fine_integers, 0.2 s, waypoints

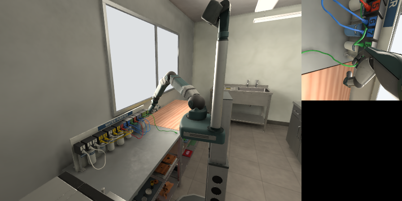R 560 -468 216, -12 -68 -73, 86 30 -42, 17, tips 17 25 107, 17 69 108, 6 44 74. Base. Camera -6 1002 768, 37 -90 -25, -93 -37 -4
56050,-46797,21619,13948,23002,-9984,1660,1728,2471,10657,1729,6875,10761,629,4388,7371,0,0,0

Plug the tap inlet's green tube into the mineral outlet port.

54226,-46548,21585,17555,21375,-8463,1668,1720,2472,10648,1727,6866,10762,630,4402,7364,18,0,4
